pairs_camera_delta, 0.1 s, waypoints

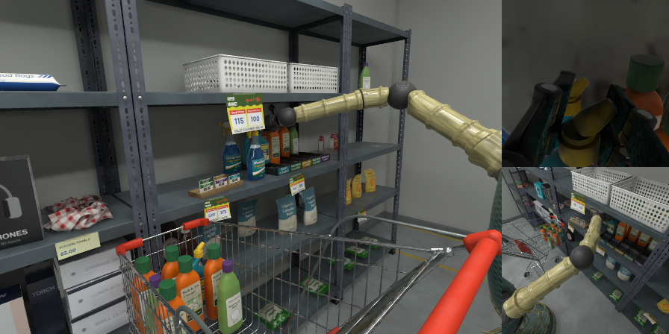R 45 -216 1500, -55 6 84, 83 13 54, 32. Base. Camera 709, -4 -98 -21

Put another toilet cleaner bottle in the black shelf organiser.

position x=-1 y=+5 z=+4 rotation rx=-1.1 ry=+0.2 rz=-0.6 grip=-31 | base forward=+0 left=+0 turn_left=+0.0
